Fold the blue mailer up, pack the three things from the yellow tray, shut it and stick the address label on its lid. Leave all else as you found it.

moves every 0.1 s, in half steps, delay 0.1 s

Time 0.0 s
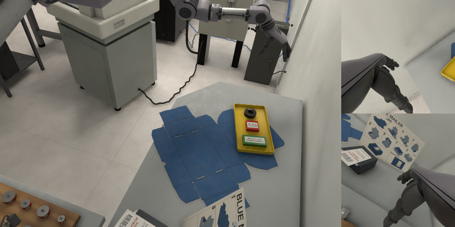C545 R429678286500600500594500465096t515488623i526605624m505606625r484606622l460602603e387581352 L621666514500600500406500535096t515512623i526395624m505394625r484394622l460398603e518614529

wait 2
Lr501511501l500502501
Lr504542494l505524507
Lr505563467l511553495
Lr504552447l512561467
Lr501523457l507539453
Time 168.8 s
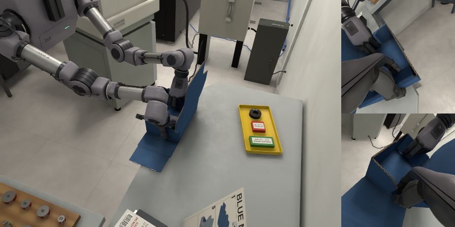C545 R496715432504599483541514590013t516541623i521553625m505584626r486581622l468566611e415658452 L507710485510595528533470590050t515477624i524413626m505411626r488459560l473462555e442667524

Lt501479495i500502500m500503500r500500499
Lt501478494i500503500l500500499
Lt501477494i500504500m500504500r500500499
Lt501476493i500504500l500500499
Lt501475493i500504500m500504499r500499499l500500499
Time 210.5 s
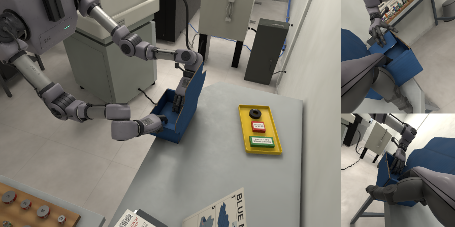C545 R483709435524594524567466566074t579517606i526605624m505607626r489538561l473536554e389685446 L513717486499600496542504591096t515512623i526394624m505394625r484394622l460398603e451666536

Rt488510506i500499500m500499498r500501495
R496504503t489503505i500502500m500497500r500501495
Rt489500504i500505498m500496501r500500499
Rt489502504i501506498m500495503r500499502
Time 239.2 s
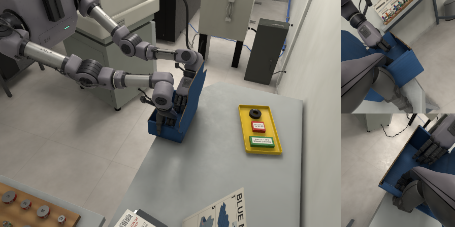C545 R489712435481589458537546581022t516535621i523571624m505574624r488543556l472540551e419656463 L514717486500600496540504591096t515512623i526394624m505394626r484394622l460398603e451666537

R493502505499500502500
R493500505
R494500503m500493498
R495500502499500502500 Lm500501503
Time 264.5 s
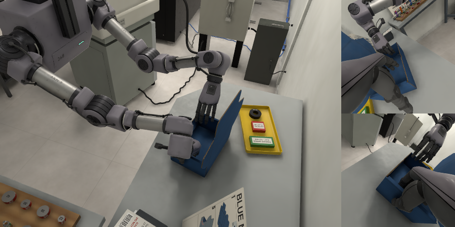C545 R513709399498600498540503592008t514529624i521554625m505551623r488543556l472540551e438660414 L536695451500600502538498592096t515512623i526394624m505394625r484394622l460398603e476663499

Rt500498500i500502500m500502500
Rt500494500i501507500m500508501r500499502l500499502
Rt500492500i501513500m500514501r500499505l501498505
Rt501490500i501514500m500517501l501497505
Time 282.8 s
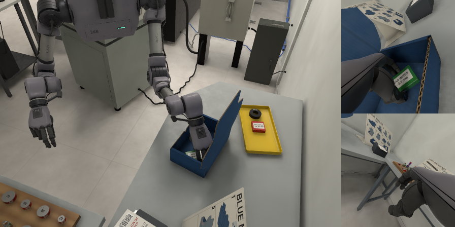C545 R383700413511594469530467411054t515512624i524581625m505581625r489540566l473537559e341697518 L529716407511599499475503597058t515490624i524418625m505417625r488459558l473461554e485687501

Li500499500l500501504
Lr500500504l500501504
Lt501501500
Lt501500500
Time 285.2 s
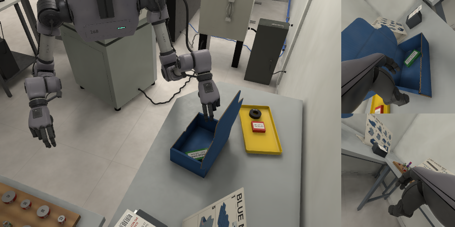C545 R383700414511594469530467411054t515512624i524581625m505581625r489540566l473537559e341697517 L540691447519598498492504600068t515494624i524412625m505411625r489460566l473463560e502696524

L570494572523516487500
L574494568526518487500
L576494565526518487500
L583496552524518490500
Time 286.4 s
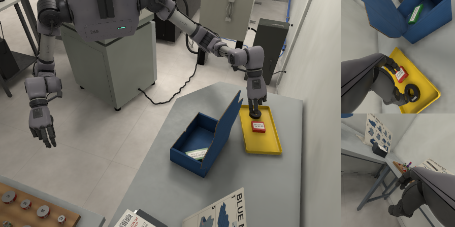C545 R383700414511594469530467411054t515512624i524581625m505581625r489540566l473537559e341697518 L595698462529595509512487598068t515494624i524412625m505411625r489460566l473463560e549670550

L524526419473492508500
L507512442484496505500
L499504477
L497502496498500499500
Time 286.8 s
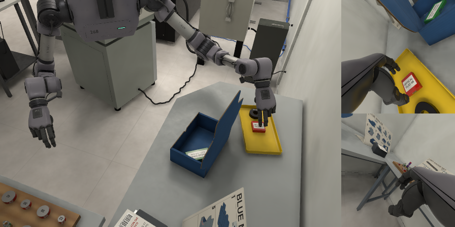C545 R383700413511594469530467411054t515512624i524581625m505581625r489540566l473537559e341697518 L600703448523597495508503600068t515494624i524412625m505411625r489460566l473463560e545672537

hold
L497506496
L499530493
L503556490
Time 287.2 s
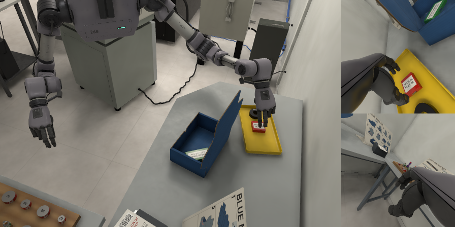C545 R383700413511594469530467411054t515512624i524581625m505581625r489540566l473537559e341697518 L600704448524597495508503600068t515494624i524412625m505411625r489460566l473463560e545673537

L501556494
L499542497
L500524500
hold
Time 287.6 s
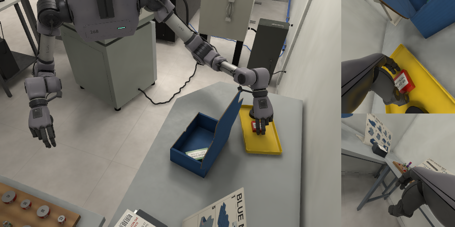C545 R383700413511594469530467411054t515512624i524581625m505581625r489540566l473537559e341697518 L600715447523597495508503600068t515494624i524412625m505411625r489460566l473463560e541676534

L500500500
hold
Lt500497500i500502500m500502500
Lt500494500i499506500m500505500
Lm500508500
Lt500495500i500505500m500505500
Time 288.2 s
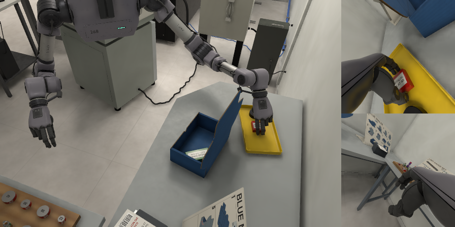C545 R383700414511594469530467411054t515512624i524581625m505581625r489540566l473537559e341697518 L600715447524597495508503600061t515491624i524415625m505414625r489460566l473463560e541676534

Lt500501500i500505500m500505500
Lt500499500i500501500m500501500
Lt500495500i500502500m500502499r500499499l500500499
Lt500487499i500505500m500505499r500500497l500500497
Lt501484498i499507499m500507498
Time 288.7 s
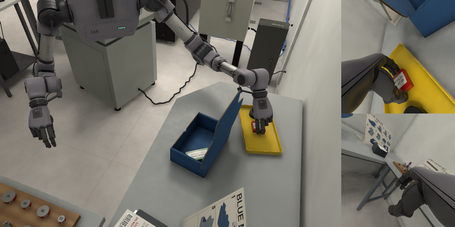C545 R383700414511594469530467411054t515512624i524581625m505581625r489540566l473537559e341697518 L600715447524597495508503600054t515488624i524420625m505420625r489460565l473463559e541676534

Lm500507499r500500497
Lt501485498i499509499m500509498r500500497l500500498
Lm500509499l500500498
L500496500r500500497l500500498
L500478500m500508499l500500498
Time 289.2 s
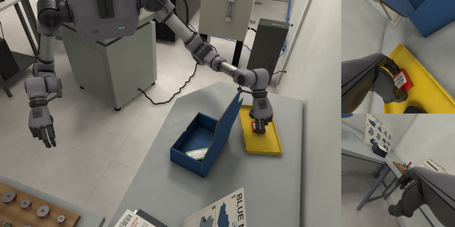C545 R383700414511594469530467411054t515512624i524581625m505581625r489540566l473537559e341697518 L600715447524597495508503600051t515487624i523421625m505421625r489460561l473463555e541676534

L502458501i499508499r500499497l500499498
L503450499
L501452498
L500470500r500499499l500499498
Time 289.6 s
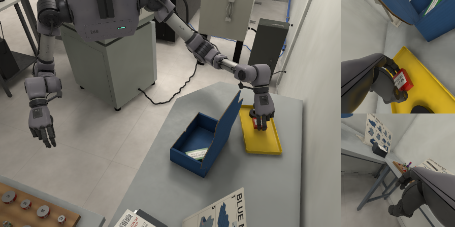C545 R383700414511594469530467411054t515512624i524581625m505581625r489540566l473537559e341697518 L600708447524597495508503600051t515487624i523421625m505421625r488459558l473462553e543674535

L500490500
hold
Lr500499499l500499499
L497494505
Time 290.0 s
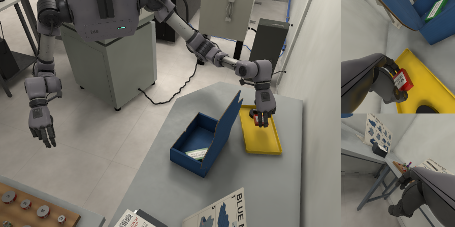C545 R383700414511594469530467411054t515512624i524581625m505581625r489540566l473537559e341697518 L600704447524597495508503600051t515487624i523421625m505421625r488458557l472461551e544673535

L479472530509502496500
L459450555517502493500
L443446562521504491500
L431452560522506489500
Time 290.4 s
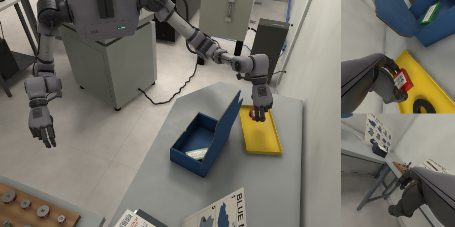C545 R383700413511594469530467411054t515512624i524581625m505581625r489540566l473537559e341697518 L596698453526596501509497600051t515487624i523421625m505421625r488457556l472460551e546672542

L418458553522504489500
L413464546519502490500
L407472533515496490500
L404484513507492492500
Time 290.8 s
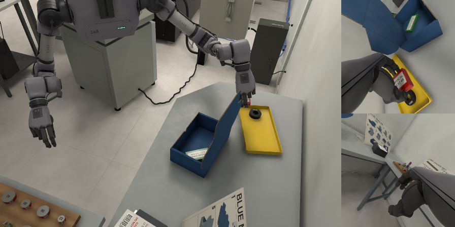C545 R383700414511594469530467411054t515512624i524581625m505581625r489540566l473537559e341697518 L579688465536592514511481598051t515487624i523421625m505421625r488457556l472460551e547672553

L403498481494484499500
L411508454483478507500
L417514439480478512500
L421514436478478511500
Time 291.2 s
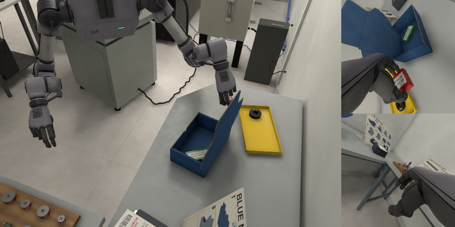C545 R383700414511594469530467411054t515512624i524581625m505581625r489540566l473537559e341697518 L558688462535593514500486599051t515487624i523421625m505421625r488457556l472460551e528688540

L419514435478476511500
L425508436480476512500
L460492428486470508500
L498482419494466503500
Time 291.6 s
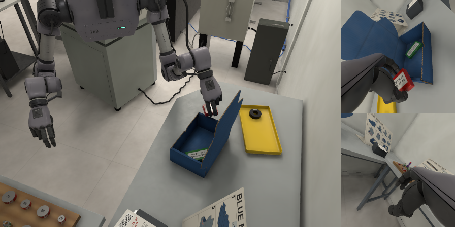C545 R383700414511594469530467411054t515512624i524581625m505581625r489540566l473537559e342697518 L541690448525597503483501598051t515487624i523421625m505421625r488457556l472460551e499696523

L517498418498464499500
L518528425502466496500t502487499m500503499
L509562455502480496500i499508499
L503582486499492497500t502488499
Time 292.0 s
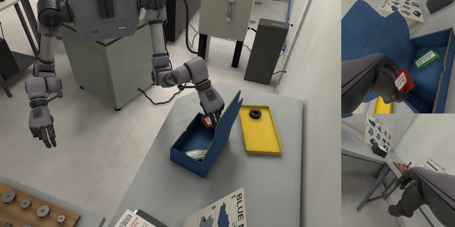C545 R383700413511594469530467411054t515512624i524581625m505581625r489540566l473537559e341697518 L542691431522597508457503590049t515486624i523420625m505423625r488457556l472460551e489690506

L503592504t501489499
L503586504i499508500m500502500
L502568501
L503546499
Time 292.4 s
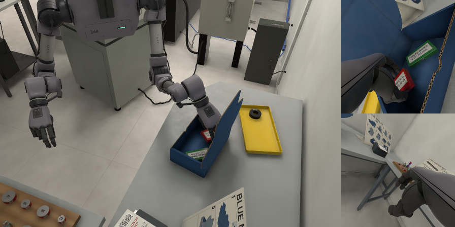C545 R383700414511594469530467411054t515512624i524581625m505581625r489540566l473537559e341697518 L542709429523597509454503589050t516486624i523420625m505423625r488457556l472460551e487694512

L502524501
Lt501489499i500506499
hold
Lt501487499m500500501
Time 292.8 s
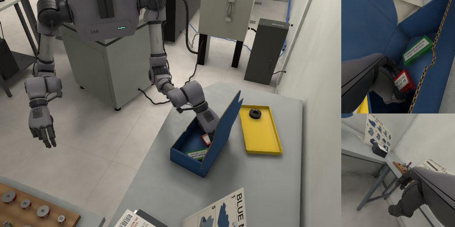C545 R383700413511594469530467411054t515512624i524581625m505581625r489540566l473537559e341697518 L543714429524597507454505589050t515488624i523422626m505425624r488457556l472460551e486695514

L499500502500500500500t501485498m500501501
hold
Li500507499
Lt501488499i499508499m500503500
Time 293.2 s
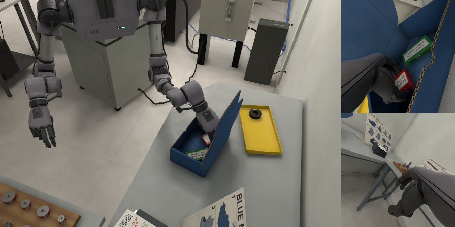C545 R383700414511594469530467411054t515512624i524581625m505581625r489540566l473537559e341697518 L542714429525597506454506589050t516486624i523420625m505423624r488457556l472460551e486695515

L500500500500500500500
hold
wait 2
Lt500488499
Lt500494500i500504500m500501500
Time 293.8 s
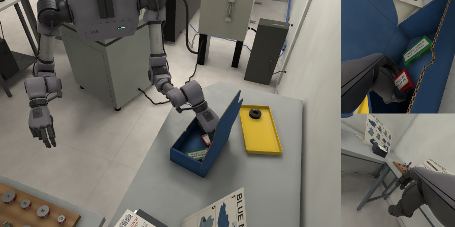C545 R383700413511594469530467411054t515512624i524581625m505581625r489540566l473537559e341697518 L542714429525597506454506589050t515486624i523420625m505423625r488457556l472460551e486695515

Lt501500500i500499500m500499500
Lt500501500
Lt500501500i500499500
Lt500501500i500499500m500498500
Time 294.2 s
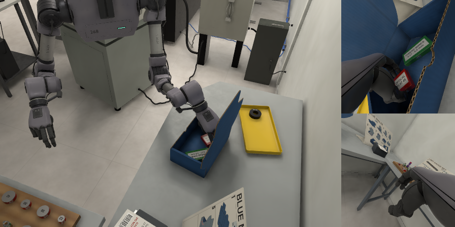C545 R383700414511594469530467411054t515512624i524581625m505581625r489540566l473537559e341697518 L542714429525597506454506589052t516488625i524418626m505423625r488457556l472460551e486695515

Lt500501500i500498500m500497500
Lt500505500i500495500m500492501r500500501l500500501
Lt500506500i501495500m500492501r500501505l500501504
Lt500504500r500503506l501503505
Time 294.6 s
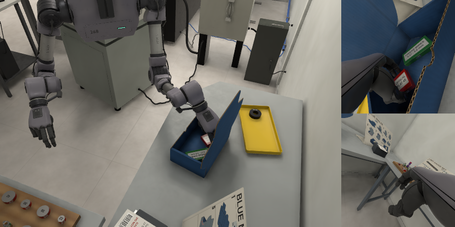C545 R383700414511594469530467411054t515512624i524581625m505581625r489540566l473537559e341697518 L542714429525597506454506589057t515490625i524416626m505419625r488457556l472460551e486695515

Li500499500r500502507l501502506
Lr500501505l500501505
Lr500500504
L500486500503500504500
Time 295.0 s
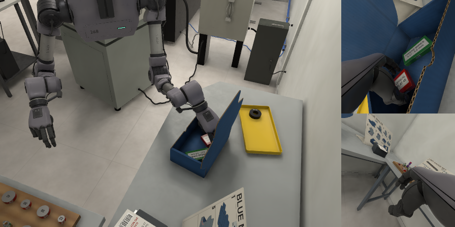C545 R383700414511594469530467411054t515512624i524581625m505581625r489540566l473537559e341697518 L542714429525597506454506589065t515494625i524413626m505413626r489460563l473463557e486695515

L501464503504500505500l500500501
L502442501
L500434500
L498432499
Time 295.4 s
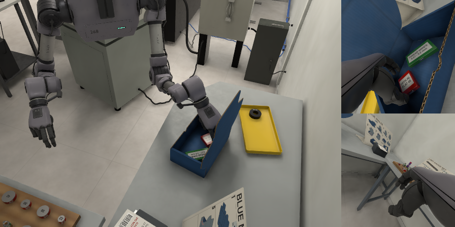C545 R383700413511594469530467411054t515512624i524581625m505581625r489540566l473537559e341697518 L543706429523597508454503589065t515494625i524413626m505413626r489460566l473462559e487693512

L500428500
L500446500
hold
L499498502
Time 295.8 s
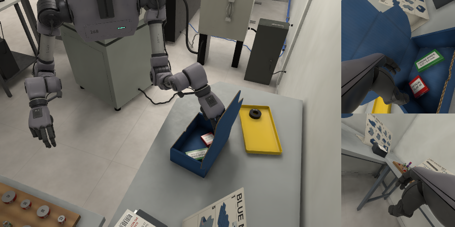C545 R383700413511594469530467411054t515512624i524581625m505581625r489540566l473537559e341697518 L543692429523597508454504589065t515494625i524413626m505413626r489460566l473462559e489689505

hold
Li500499500m500499500
L499498515499492502500
L490496543497478505500
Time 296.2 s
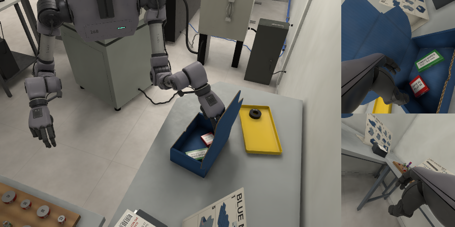C545 R383700414511594469530467411054t515512624i524581625m505581625r489540566l473537559e341697518 L542692429523597508454503589065t515494625i524413626m505413626r489460566l473462559e489689505

L485498560494470506500
L485498565493466508500
L501498560495472509500
L523502554498478508500
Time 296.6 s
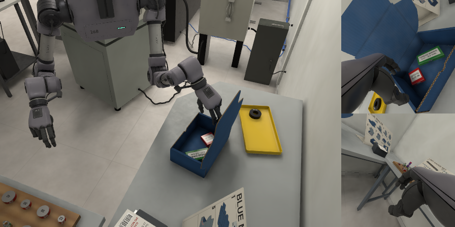C545 R383700414511594469530467411054t515512624i524581625m505581625r489540566l473537559e341697518 L540691441517598508437504578066t515494625i524412626m505413625r489460566l473462559e484693511

L549504552498486508500
L571506554497494505500
L582506558495496504500
L581508560494494503500
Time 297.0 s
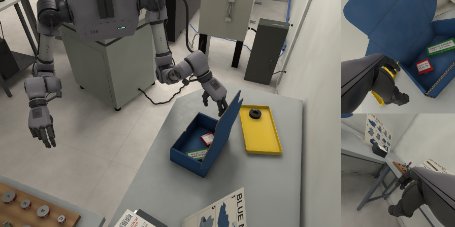C545 R383700413511594469530467411054t515512624i524581625m505581625r489540566l473537559e341697517 L549692453511599507429503570066t515494625i524412626m505413625r489460566l473462560e498696521

L579514552491492500500
L581522540491490500500
L587528525493486501500
L594528512495482502500
